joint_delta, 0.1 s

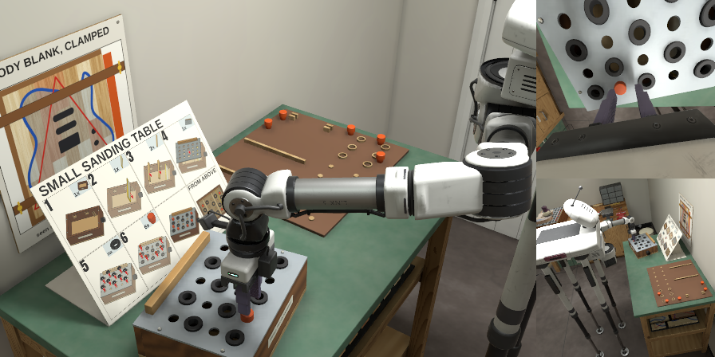R joints -108 105 100 88 75 80 11, 482 511 980, 0 0 -100, 20 -98 0, 33. Torso joints 687. Base. Camera 19 1117 1758, 47 -68 -57, -82 -57 0

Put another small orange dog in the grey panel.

R480517489581496489440503
